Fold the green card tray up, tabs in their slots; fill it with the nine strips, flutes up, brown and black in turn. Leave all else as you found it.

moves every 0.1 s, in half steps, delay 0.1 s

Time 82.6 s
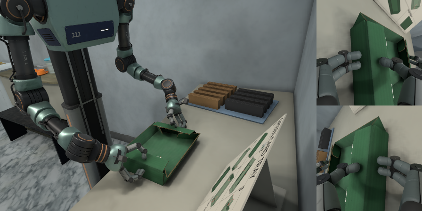C525 R474619390578559522471565430033t500473629i512522630m488523630e370560425 L510620447512559420448435444034t500528629i512477630m488477630e445558539

R494508489 L508508512t500497501i500498501m500499501
R492506486t500502501i500502501m500502501 L508508512t500497501
R492508486 L508508512
Lt500495500m500499500
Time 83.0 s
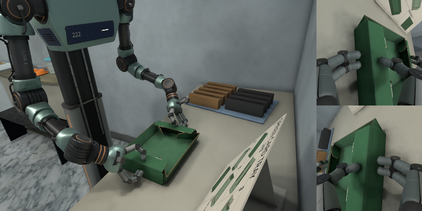C525 R472620388578559523471565430035t500472630i512524630m488524630e369560423 L511620449512559420448435444036t500529630i512476630m488476630e446558542

Rt500504499 Lm500499500
Rt500505499 Lt500494500
Rt500506499
Lt500494499
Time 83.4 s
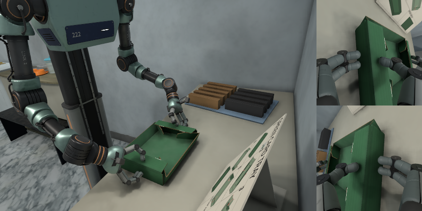C525 R472620388578559522471565430036t500471630i512524631m488524630e369559423 L512619450512559420448435444035t500527630i512476631m488476630e446558542

Rt500507499
Rt500507499 Lt500494499
Rt500507499
Rt500507499 Lt500495500
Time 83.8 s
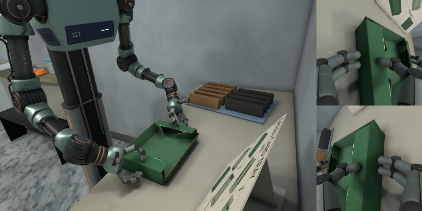C525 R472619388578559523471565430034t500473630i512524631m488524630e369559423 L512619450512559420448435444033t500525629i512476631m488476630e446558542

Rt500507499
hold
hold
Lt500497501
L500512500
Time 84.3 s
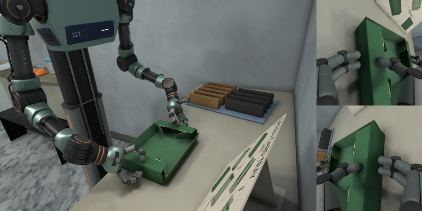C525 R472619388578559523471565430033t500474629i512524631m488524630e369559423 L512619450512559420448435444032t500525629i512476631m488476630e446558542

L500516500
R499508496 L502518500t500497501
R499504496 L502520500
R499500496 L502522500
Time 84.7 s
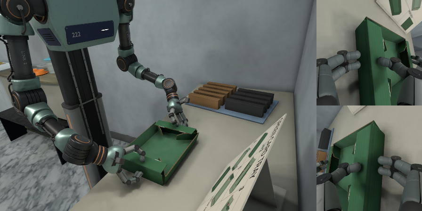C525 R472619388578559522471565430031t500476629i512524631m488525630e369559423 L512620450512559420448435445034t500527630i512476631m488476630e447558542

R499498496 L502522500
R499496496t500502500 L502522502t500493499
R501496496t500500501 Lt500491499
R500498498t500499501 Lt500490498
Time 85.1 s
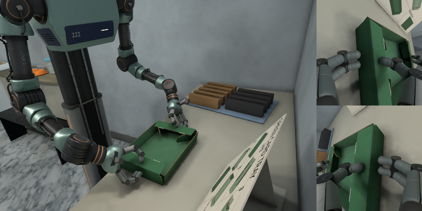C525 R471618387577559522471565429028t500479629i512524631m488525630e368559423 L511621449512558420448435445037t500530631i512476631m488476630e447558542

Rt500498501 Lt500489498
Rt500497500 Lt500488498
hold
Rt500497500 Lt500487497
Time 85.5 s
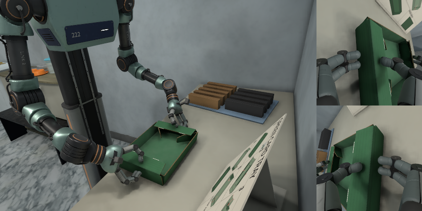C525 R471618387577559522471564429030t500477629i512524631m488525630e368559422 L511621449512558420448435445037t500530630i512476631m488476630e447558542

Lt500486497
Rt500498501 Lt500486497
Rt500498501 L503520505t500486497
Lt500486497
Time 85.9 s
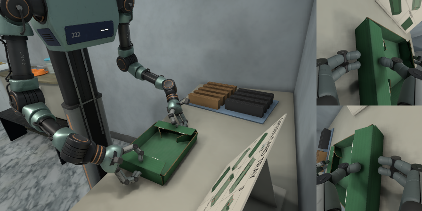C525 R471618387577559522471564429032t500475629i512524631m488525630e368559422 L511621449512558420448435445035t500527630i512476631m488476630e447558542

hold
Rt500499501 Lt500486497
hold
hold
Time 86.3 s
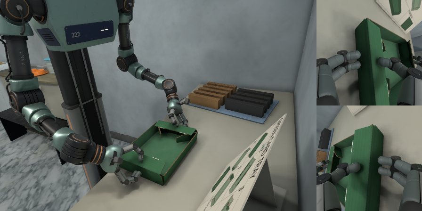C525 R471618387577559522471564429033t500474629i512524631m488525630e368559422 L511620449512558420448435445032t500524628i512476631m488476630e447558542

Lt500490499
Lt500491500
hold
Lt500492501
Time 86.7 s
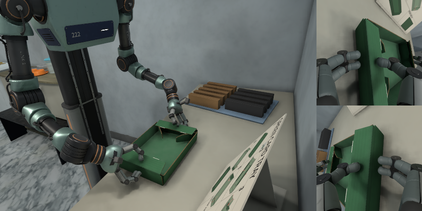C525 R471618387577559522471564429034t500474630i512524631m488525630e368559422 L512620449512558420448435445030t500523627i512476631m488476630e447558542

R506504501494500499500t500501500i500499500m500499500 Lt500493501
R511510506480502498500 Lt500493502
R512514510468504496500 Lt500494502
R512514510462504495500t500504499i500497499m500498499
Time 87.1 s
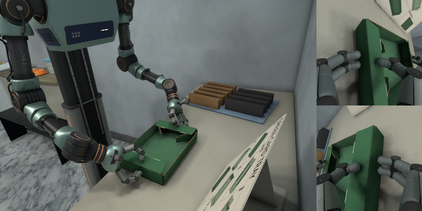C525 R472619388579560514471556422033t500474629i512523631m488524630e368559427 L512620449512558420448435445031t500523628i512476631m488476630e447558542

R511514508462504497500 L502520502t500494502
R509514504462502497500i500498499 L502516500t500494501
R507514503466500496500m500499500 L500512500t500495501
R504510501480500498500 L502506500
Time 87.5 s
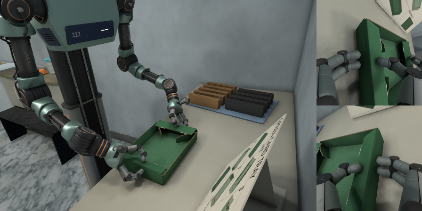C525 R474621389581559498472535411028t500477628i512521630m488522629e368559436 L512620450512559420448435445031t500523629i512476631m488476630e447558542

Rt500502500m500499500 L502500500t500496501
Rt500503500i500498500m500497500 L504494503
Rt500504499i500497499 L504492503t500499501
Rt500505499i500497499m500497499 L502492502
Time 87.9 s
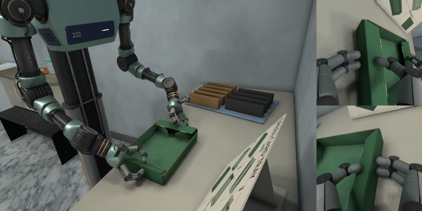C525 R474621389581559496472533410025t500478628i512520629m488521630e368559438 L512619450512559421448436444028t500520630i512476631m488476630e446557543

R500502498i500497499m500497499 L502496500t500502500
Ri500498500 Lt500503500
Rt500503499i500499500 L500500500t500503500
Rt500502500i500500501m500499500 Lt500503500
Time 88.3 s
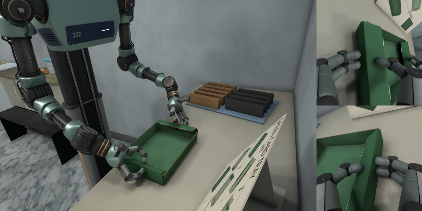C525 R474621389581559496472532410024t500478628i512518629m488520630e368559438 L512618450512559421448436444030t500523629i512476631m488476630e447557543

Rt500501500i500501501 Lt500503501
R500500500 L500498500t500503501
hold
hold
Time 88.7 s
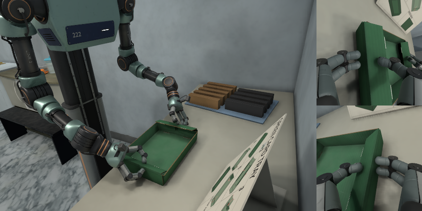C525 R474621389581559496472532410024t500478628i512519630m488521630e368559438 L512618450512560421448436444033t500525630i512476631m488476630e447557544

Lt500502500
hold
hold
Rt500500501i500501500m500500501
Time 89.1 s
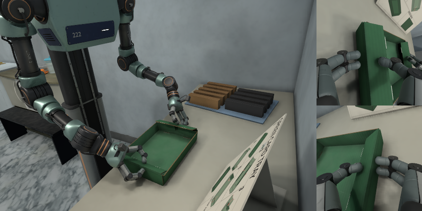C525 R474621389581559496472532410024t500478628i512519630m488521630e368559438 L512618450512560421448436444034t500527629i512476631m488476630e447557544

L498502500t500499500i500501500m500501500
R498502498 L495508493504498489500
R499506494500500498500 L493514484509496473500t500497500i500502500m500502500
L491516482511494465500t500497500
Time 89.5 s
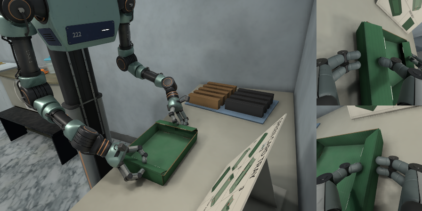C525 R474621389581558496472533410026t500477629i512520630m488521631e368559437 L512619449518560422443442441032t500526629i512477630m488476630e443557541

R499506494 L492514486511496463500t500496499i500502499m500502499
Rt500501500i500501501 L496512491511498461500
R500504498498500502500m500501500 L497512493513500462500
R503508505489494504500 L495514493515506466500
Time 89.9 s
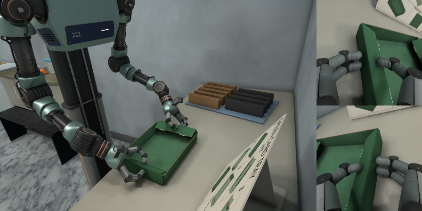C525 R474622388581558496472533410027t500476629i512521631m488521631e368559437 L511621447536559427432463437028t500523628i512478630m488478630e433556535

R504512511478486506500m500499500 L491516492518514471500
R502514509470482509500t500503499i500498499m500497499 L493518497521518474500t500498500i500501500m500501500
R497516504468482508500t500506498i500495498m500495498 L497516504521518474500t500497500i500503500m500502500
R494514499466480506500t500511495i500491496m500492496 L501514506519518473500t500496499i500503499m500503499
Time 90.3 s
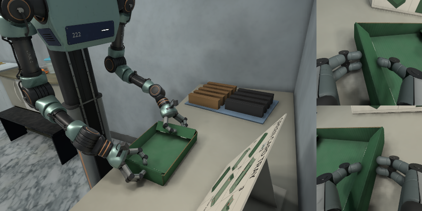C525 R474624389579561493481514403025t500478629i512521630m488519630e370559439 L511624446540561431420486442027t500523628i512479630m488479630e431556532

R492512499466480506500t500515493i500487494m500489495 L500512508519518473500t500495499i500504499m500504499
R492510499473482505500m500492496 L500510508517518477500t500494498i500504499
R494508499479486504500t500514492i500485494 L502508509514514480500i500505499
R494506497481488503500m500494498 L502506509511512484500t500494498m500502500
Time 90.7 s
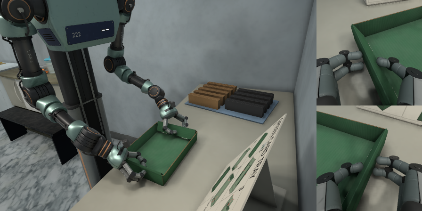C525 R474625388579561490492495400019t500481629i512521630m488513627e370559439 L511625447542561433414505450024t500522629i512480630m488482629e430556531

R494504497483488503500i500484494m500496500 L502504509509512485500t500493497
R495504495477486502500m500498500 L502504509510514481500i500506498m500502499
R495504495471484503500 L502506509513516476500t500492496m500502499
R494508497477486502500i500485494m500498499 L502508509510512480500t500491495
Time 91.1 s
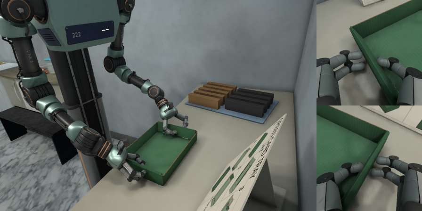C525 R473625387579560488499481402017t500481629i512520631m488510627e370559440 L512625448544560433411519458023t500522629i512479630m488484628e430556531

R496512499 L501512506i500507497
R496516501494494499500 L499518506501504494500t500490495m500502499
R493522503495494495500 L497522506499506496500i500508497
R493526503497492495500 L497526507499506496500i500509497
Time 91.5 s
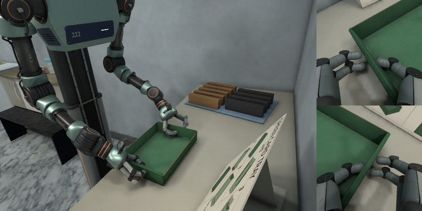C525 R473625387580558486499477403015t500482628i512521631m488508626e370559440 L512625448546558433412523459021t500521628i512479630m488486627e430556531

R491530504 L495530507499506496500t500491496m500501500
R491530504496490497500t500513493i500483493m500497499 Lt500489495i500512496m500504499
L494528509t500490496i500514496
Lt500491496i500515495m500504499
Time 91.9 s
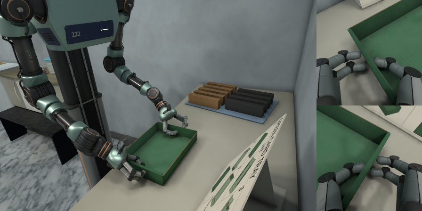C525 R473625387580558485499477403013t500486628i512522631m488509626e370559440 L511626447547557432412523458016t500515627i512477630m488489627e430556530

Li500516495
Lt500492495
hold
R494522501498490500500t500508495i500484494m500498500 L502520509504508499500t500495497i500515496m500501500
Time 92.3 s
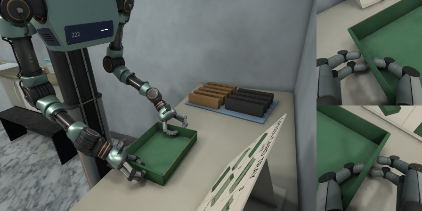C525 R473625388581557485499477403012t500486628i512522631m488509626e370559440 L511626447547556432412523458014t500514627i512476630m488489627e430556531

R494514497497492504500t500507496i500485495m500499500 L504512509506508501500t500496497i500514496m500500501
R494516497 L504514509502508498500t500497498i500513497m500499501
R494522501497490495500t500507496i500487496m500500501 L500520508497508495500t500497498
R493526505496488491500t500507496m500501501 L497526507497510493500t500494498i500512497m500501500
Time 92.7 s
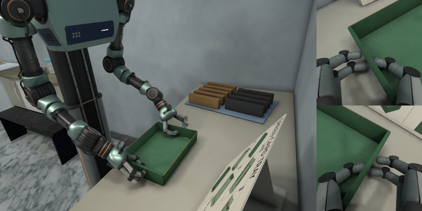C525 R473626387579560485499477403012t500485628i512521631m488508627e370559441 L511626448547558434412522457015t500515627i512478631m488489627e429556530

R491532506498488491500t500506497 L494532509t500495498m500501500
L494534509501510496500
L498532510
R494522499500484502500 L502520509506516499500
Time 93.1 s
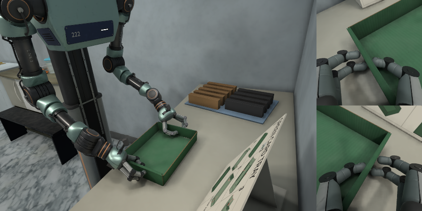C525 R473626388581557485499476403014t500486628i512523632m488510627e370559440 L511626447548556432413523457015t500513627i512475631m488488627e430556530

R497510495499478506500t500504497 L509506508510522500500
R497504493497480504500i500485496 L511500508508520500500m500501500
R497502495498482500500 L509498508i500515497
R496508497i500487496 L505506505497514493500i500513497
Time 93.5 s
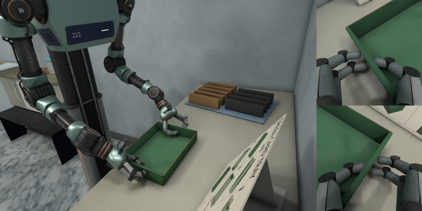C525 R473626387578561488503477403015t500484629i512522631m488509627e370559440 L511626448543561434410522462016t500516629i512478631m488489628e430556531

R496516499498482491500 L501516504493516493500
R496522501498482489500 L499522506493516493500
R493528503498482489500 L497528506
R491530502 L499532508499514494500
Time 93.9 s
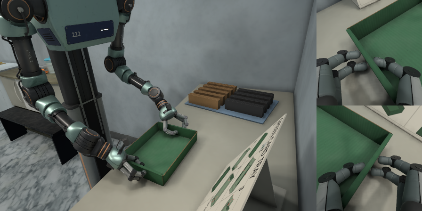C525 R473625388581557489503477403016t500485628i512525631m488510628e370559438 L511626448544557430410523462016t500515628i512475632m488489628e431556532

hold
R494524499500486502500 L502522509506512499500
R495514495499486506500 L506512509510510500500
R497508495499488506500 L509506508508508500500
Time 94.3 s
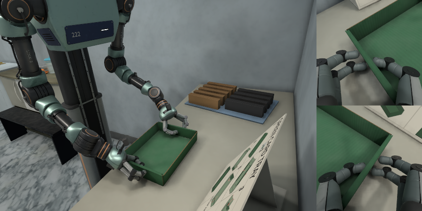C525 R473625388580560489504477403015t500485628i512524631m488510628e370559439 L511626448543559432410523463016t500515628i512475632m488489628e431556532

R497506495 L507504507
R496510499497484493500 L501510504497512495500
R496520501498486491500 L497520504493514495500
R493526503498486491500 L497526506493514495500
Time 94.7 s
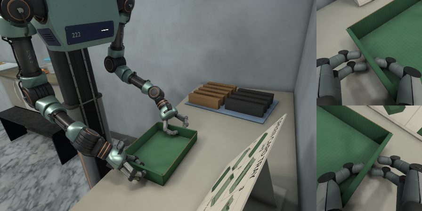C525 R473625387580560489504477403015t500484628i512523632m488509628e370559439 L511626448543559432410522463017t500516628i512477632m488489628e431556532

R491532504498484491500 L495532507
L496534509
hold
R492526499500488502500 L500524508505510497500
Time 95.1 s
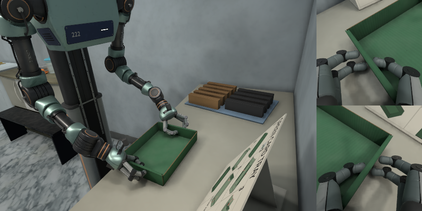C525 R473625388582557489504476403016t500485628i512526632m488511628e370559438 L511626447543556429410523463017t500514628i512474632m488488628e432556532

R495514495499488506500 L506510509508508500500
R497508495499488506500 L509504508508508500500
R496504497 L507502507
R496510501498486491500 L501508504497512495500
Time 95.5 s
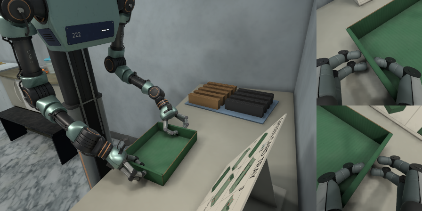C525 R473625387578561490505477403015t500484629i512523632m488509628e370559439 L512626448543561433410523463017t500517628i512478632m488489628e431556532

R496520501498488489500 L497518504491512494500
R493526503498488491500 L495526505493512495500
R491532504 L495532507497514493500
R491534504499486494500 L495534507
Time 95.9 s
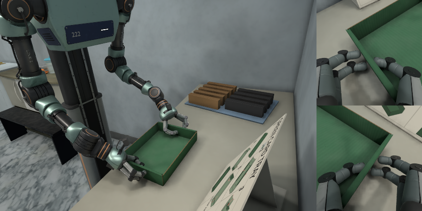C525 R473625388581558489504476403016t500485628i512525632m488510628e370559438 L511626448543557430410523463016t500515628i512475632m488489628e432556532

Rt500505498i500486496m500500501 L496534509t500496498i500513496
R492526500500492500500t500502499i500493499m500499500 L500526510504506499500t500499500i500507499
R494516497499496506500t500499500i500499500m500499500 L506514509508500500500t500502500i500501500m500499500
R498508498499500504500t500497500i500501500m500501500 L505506507508496500500t500503500i500499500m500498500
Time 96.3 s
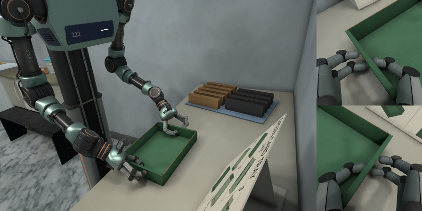C525 R473626388579560489504477403016t500484628i512525632m488510628e370559439 L511626448543559432410523463017t500516628i512475632m488489628e431556532

R500498500498500500500t500496500i500504500m500504500 L504496503503496496500t500504500i500496500m500496500
R501492504497498495500t500496500i500506500m500505500 L500492498497500495500t500503500i500495500m500495500
Rt500494501i500502499m500510501 L500492498t500502500i500499500
Rt500494501i500497499m500509502 Lt500503499i500502500m500497500
